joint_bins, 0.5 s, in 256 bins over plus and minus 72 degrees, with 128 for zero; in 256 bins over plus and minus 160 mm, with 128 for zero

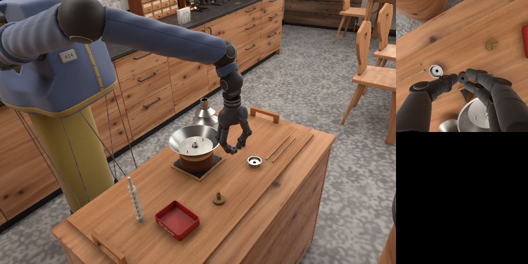R joints 109 8 -125 80 -60 22 -71, 885 18 171, 2 0 -100, -61 -79 -2, 13, tips 0 -20 176, 15 17 178, -15 16 178. Torso joints 717. Base. Camera 1296 -821 863, -47 69 -55, 85 51 -8

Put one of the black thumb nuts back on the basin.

136 130 133 156 131 121 121 0 128 128 128 128 128 128 128 128 128 129 128 128 128
